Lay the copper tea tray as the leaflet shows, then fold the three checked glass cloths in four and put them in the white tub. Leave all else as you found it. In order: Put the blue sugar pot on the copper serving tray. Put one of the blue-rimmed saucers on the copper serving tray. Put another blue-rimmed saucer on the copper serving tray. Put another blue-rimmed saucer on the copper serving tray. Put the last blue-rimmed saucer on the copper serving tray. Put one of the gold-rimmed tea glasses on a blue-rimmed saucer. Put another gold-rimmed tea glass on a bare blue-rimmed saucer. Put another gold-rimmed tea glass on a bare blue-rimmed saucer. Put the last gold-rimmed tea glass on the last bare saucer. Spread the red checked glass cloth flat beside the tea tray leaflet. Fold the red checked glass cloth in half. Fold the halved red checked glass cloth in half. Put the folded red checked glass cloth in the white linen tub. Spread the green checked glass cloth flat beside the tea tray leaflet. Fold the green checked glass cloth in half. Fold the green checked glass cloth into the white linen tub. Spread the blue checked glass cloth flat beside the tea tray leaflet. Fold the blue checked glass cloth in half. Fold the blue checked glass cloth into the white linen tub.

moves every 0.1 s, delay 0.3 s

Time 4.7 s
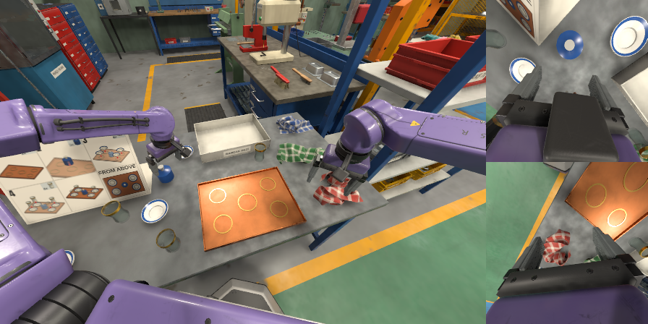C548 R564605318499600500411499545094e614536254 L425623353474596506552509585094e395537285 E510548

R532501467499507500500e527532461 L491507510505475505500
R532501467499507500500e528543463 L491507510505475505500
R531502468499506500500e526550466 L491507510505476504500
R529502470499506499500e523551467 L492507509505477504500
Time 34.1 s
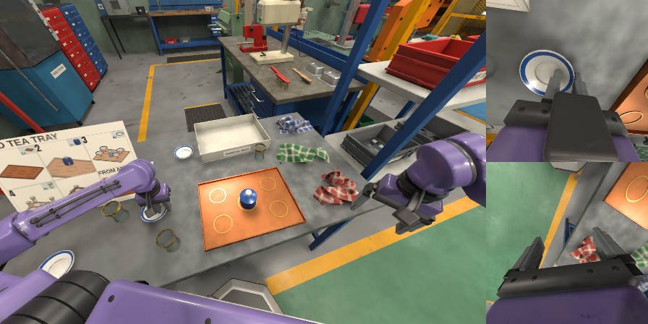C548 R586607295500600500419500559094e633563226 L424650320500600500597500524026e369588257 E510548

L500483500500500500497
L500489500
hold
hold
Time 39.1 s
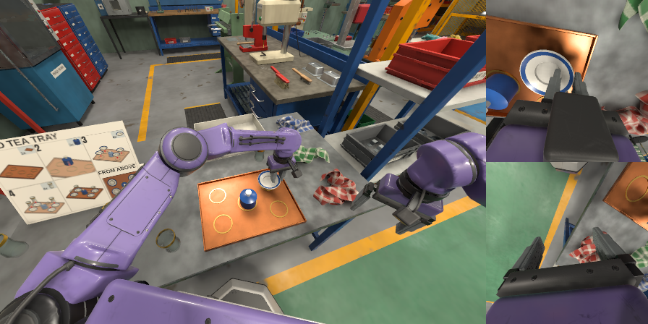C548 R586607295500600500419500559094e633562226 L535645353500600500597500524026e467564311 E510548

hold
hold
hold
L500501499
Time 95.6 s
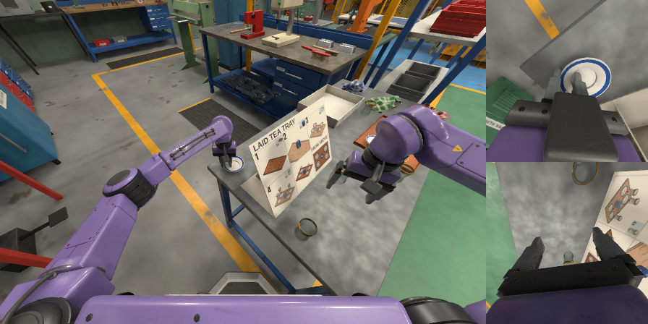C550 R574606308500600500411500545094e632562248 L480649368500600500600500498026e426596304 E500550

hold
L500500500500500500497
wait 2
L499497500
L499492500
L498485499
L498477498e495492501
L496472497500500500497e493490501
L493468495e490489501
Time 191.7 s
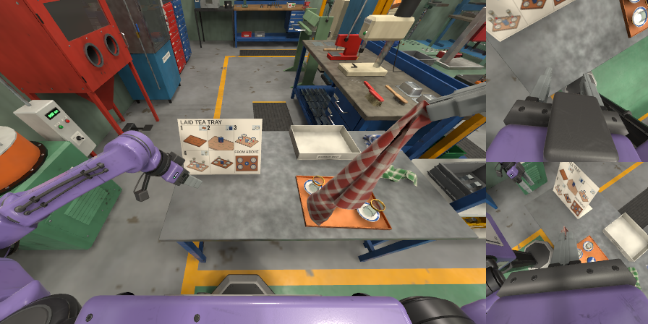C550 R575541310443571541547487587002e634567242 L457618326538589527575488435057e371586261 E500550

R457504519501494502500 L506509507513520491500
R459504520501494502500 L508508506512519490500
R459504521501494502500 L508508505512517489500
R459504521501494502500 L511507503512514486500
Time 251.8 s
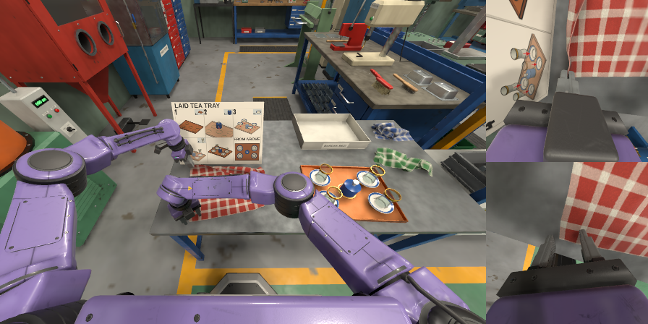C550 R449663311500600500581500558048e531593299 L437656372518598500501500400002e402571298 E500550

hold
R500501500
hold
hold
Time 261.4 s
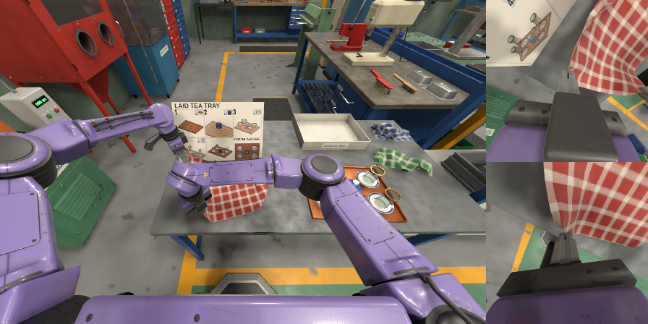C550 R462644310500600500575500567003e545584306 L436638365515599495552488415002e400558293 E500550

R521469499501494501500 L501471488492475500500
R521470499502493502500 L502472487491475499500
R522470500503493503500 L503472486491475498500
R522470500503492504500 L503473485490476498500
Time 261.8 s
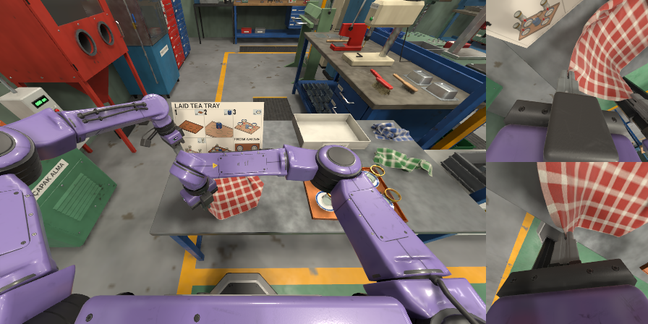C550 R468633310499600501570500572003e552578308 L436629362515598492574483435002e399552291 E500550

R522471500503492504500 L504473486490476498500e498488491
R522471500504492504500 L504473486489476498500e498489491
R521471500504492504500 L504473486490476498500
R521471500504492504500 L504473486490476498500
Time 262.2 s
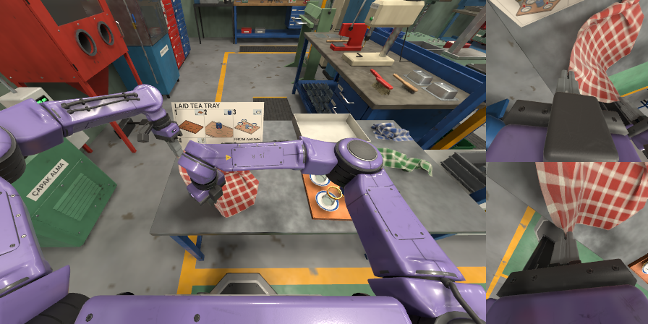C550 R475624310496600503564500576003e560573308 L437620358519597487588477458002e399547288 E500550

R521471499503492504500 L504473486490476498500
R522471499503492504500 L504473486490476497500
R521472500503493504500 L504474487490477497500
R516479500503495503500 L503480490493483498500
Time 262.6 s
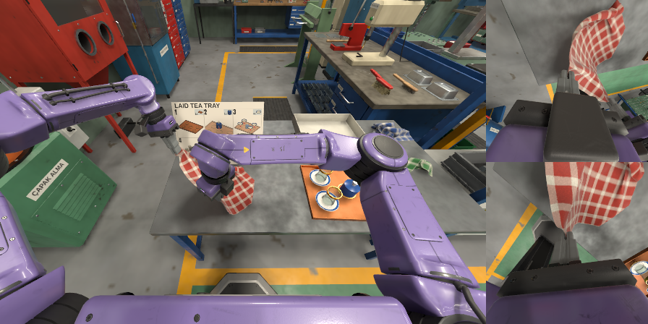C550 R481616310491599507558500581003e569569308 L438612353525595483594472483002e399543285 E500550

L502488494495490499500
hold
R501499500500499500500
hold
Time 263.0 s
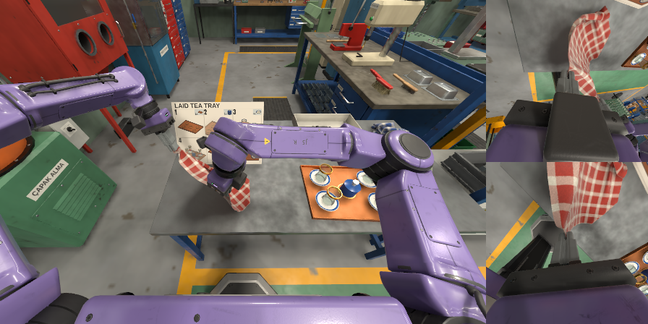C550 R487608310486599509552499585003e577566306 L439605350532593480595469507002e398539282 E500550

R500500500
hold
hold
hold
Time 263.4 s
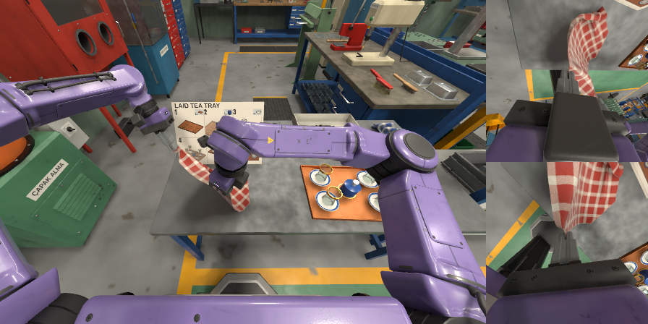C550 R487607310486599509551499586003e578565305 L439604350532592480595469509002e398538281 E500550

hold
R506491500501498502500 L501492496497493499500
R512483500502495503500 L502484492495486499500
R518475500503493504500 L503476489492479498500
R521472499504492504500 L505473487491477498500e494490485
R522471499504492504500 L505473486490476497500
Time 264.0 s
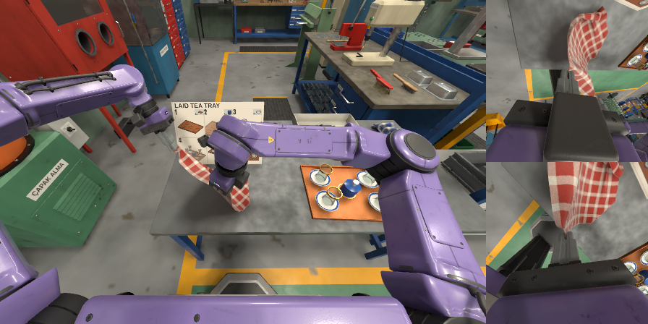C550 R488606310485598509551499586003e579565305 L439604349533592480594469512002e398538281 E500550

R521471500503492504500 L505473485489476497500
R520471502502492504500 L505474483489477496500
R519472504501491504500 L507473481488477495500
R520472505501490504500 L508474479488478495500
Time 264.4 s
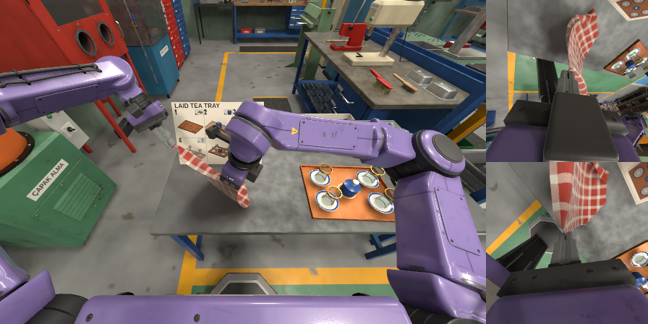C550 R493599310481597512545498589003e586563303 L440597346539590480589469533002e396535277 E500550

R520472505501490504500 L509473478488478494500
R520472506501490504500 L508474477488478494500
R519472506500490504500 L508474477488478493500
R518472506500490504500 L508474477487478493500
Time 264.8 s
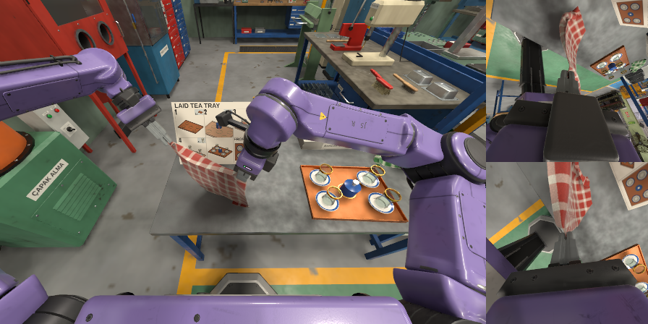C550 R499591311475596511537499593003e593561299 L442589341548586480577470556002e394532271 E500550

R518472506500490504500e514499490 L508474478487478493500e487497472
R519472506501490504500 L508474478487478494500e487498471
R519472506500490504500 L508474478487478494500e484503471
R519472506501490504500 L508474478488478494500e481508471
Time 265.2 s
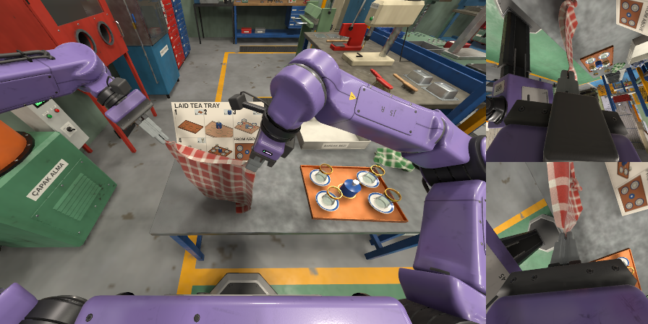C550 R505581313469595509526500597003e599560296 L445580333559579483558475578002e391529263 E500550

R519472506500490504500 L508474478488478493500e476517472
R519472506501489504500 L508474478488478493500e468532477
R519472506500489504500 L508474478488478494500e465543481
R519473505500490504500 L507475479488478494500e466548486
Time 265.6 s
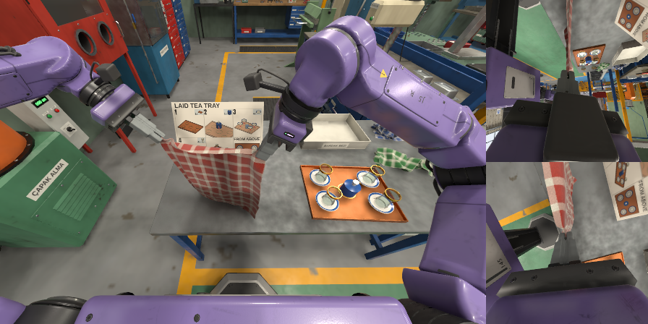C550 R511573315465593506516500599003e603559293 L447573327567573487537482591002e387530255 E500550

R518474505500491503500 L506476481489479494500e472545488
R515478504500492503500 L505479484490482495500e479537491
R512483503500494502500 L504484488492486496500e486527494
L502490493
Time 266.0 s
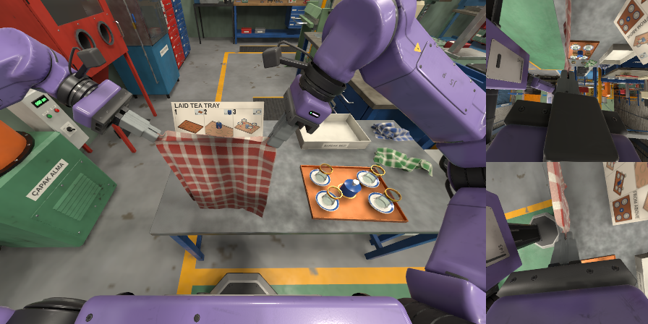C550 R517565317460592502505500600003e606557290 L450565320573568495514492599002e377540248 E500550

R505495502
R503498501500499500500 L499499499499498500500
L498500500
hold
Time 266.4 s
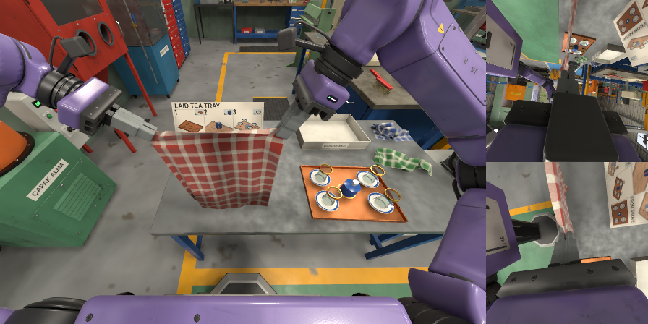C550 R520560318458591499499500600003e607556289 L451560317577564500500500600002e372550246 E500550

hold
hold
R501500500
hold
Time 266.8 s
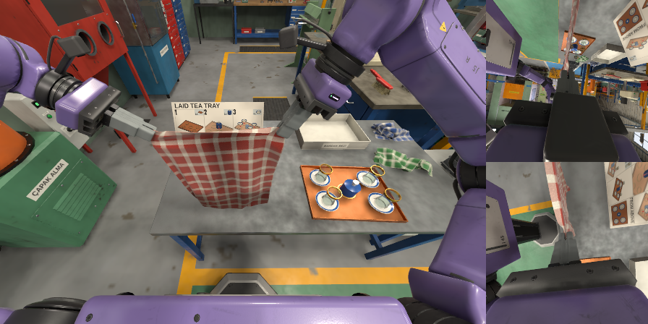C550 R520560318458591499498500600003e607556289 L451560316577563501499500600002e371551245 E500550

hold
hold
hold
hold
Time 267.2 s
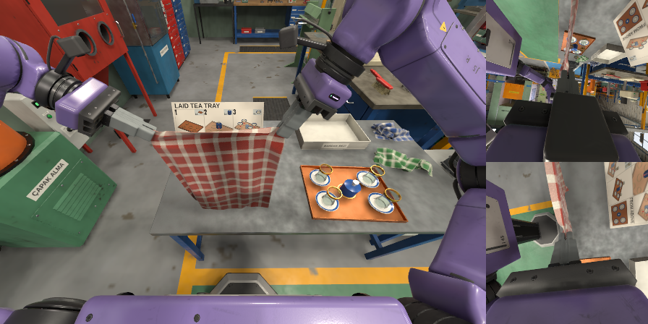C550 R520560318458591499498500600003e607556289 L451560316577563501499500600002e371551245 E500550

hold
hold
hold
hold
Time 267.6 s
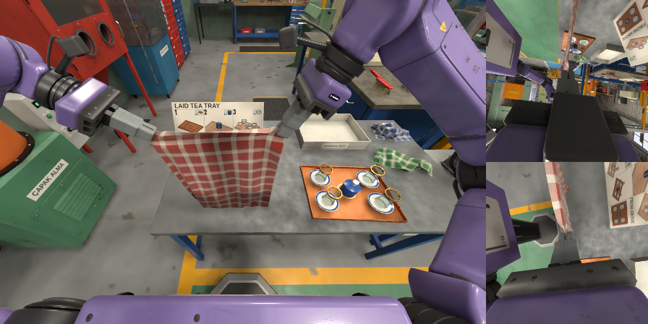C550 R520560318458591499498500600003e607556289 L451560316577563501499500600002e371551245 E500550

hold
R501501495498500500500 L499501495498501500500
R502502488496500500500 L500503489496503500500e498507501
R502504477491500499500 L501505477492505499500e495516501
R503507466487501499500 L501507466488507498500e492526501
R503509454482500499500 L502509455483509496500e490533499
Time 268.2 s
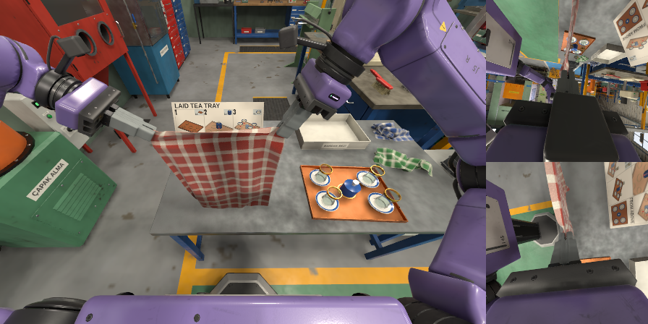C550 R520560317458591499498500600003e607556289 L451560316577563501499500600002e371551245 E500550

R503511446479500499500 L502511447480510495500e490538497
R504515444478500500500 L502516445479511495500e491539494
R504521447479500499500 L502521448481510495500e492540491
R503530456482500500500 L502531457484509496500
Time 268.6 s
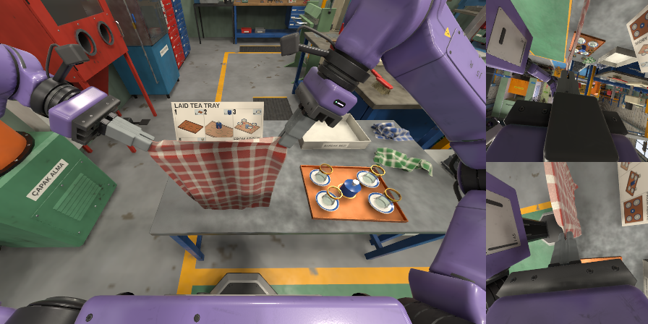C550 R521561309458590490499511599003e609557288 L452561308579561491504510599002e369557245 E500550

R502540466486500499500 L501540467488507497500
R501551477490500500500 L500551478
R501559486 L500559486
R501564491496500500500 L500563491
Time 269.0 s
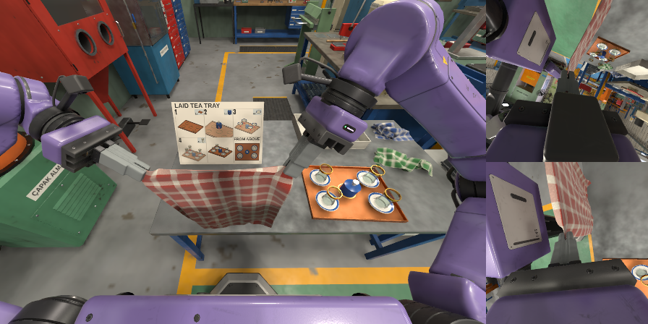C550 R522566294458586472499531595003e612563287 L453567293581552472514528595002e367570243 E500550

R501566493497500499500 L500566493
R501567493 L499567494
R501567494498500499500e510526486 L499567495
R501565496e509527487 L499566496
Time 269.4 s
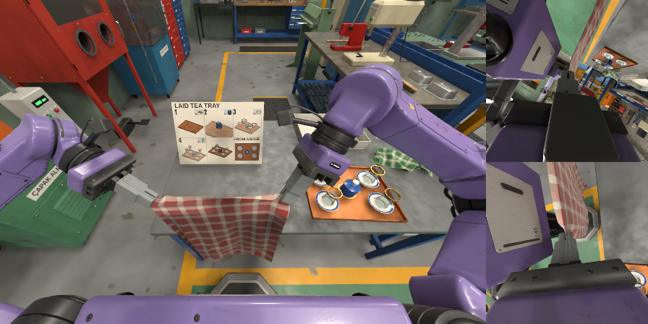C550 R522582288458584464498538592003e617572283 L454583287581549466518534592002e366580238 E500550

R501562498498500500500e506524489 L499563499
R501555505 L499555505500500501500
R501546514 L499546514501499501500
R500533526500501499500 L499534526501498501500
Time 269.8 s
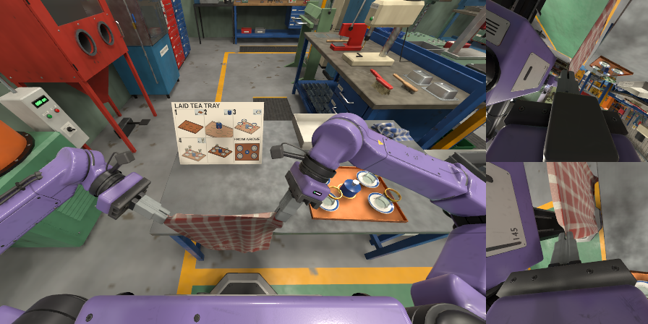C550 R522602287459583463498540591003e620579279 L454602286581548466518534592002e367588233 E500550

R500522536501501499500 L499523536502498501500
R500513544502501499500 L499515544502497501500
R500509548502500500500 L499510549502497501500
R501506550503500500500 L499507551502496501500
